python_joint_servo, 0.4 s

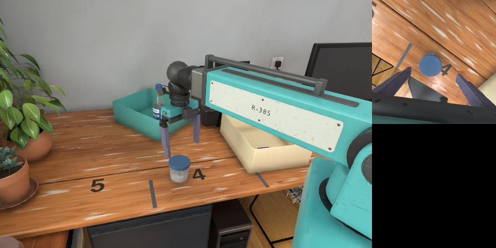R joints 18 88 32 0 -94 -1, 547 -168 143, -10 2 -99, -31 -95 1, 128. Torso joints 645. Camera 196 428 622, 43 -76 -49, -86 -51 3
arm.servo_j([0.321, 1.543, 0.032, -0.008, -1.643, -0.009])
arm.gripper.move(0.128)
torso.move(0.645)

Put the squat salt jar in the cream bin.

arm.servo_j([0.303, 1.494, 0.035, -0.001, -1.600, 0.000])
